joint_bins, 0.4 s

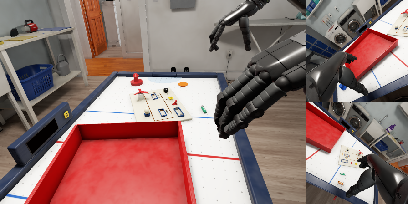R joints 32 96 11 112 93 -83 23, 419 -437 271, 0 0 -100, 100 0 0, 93, tips 15 -12 123, 19 106 124, 4 86 123, -13 92 123, -28 99 105. L joints 129 19 -84 111 84 -96 91, 437 -6 275, 0 0 -100, -100 0 0, 96, tips 15 12 123, 21 -106 124, 4 -106 125, -13 -107 122, -28 -104 102. Torso joints 174. Camera 544 219 432, 19 -85 -50, -98 -19 -6

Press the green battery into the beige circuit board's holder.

128 128 128 128 128 128 128 191 128 128 128 127 128 128 130 113 102 130 108 89 131 95 91 128 128 128 128 128 128 128 255 128 128 128 128 128 128 128 128 128 128 128 128 128 128 128 128
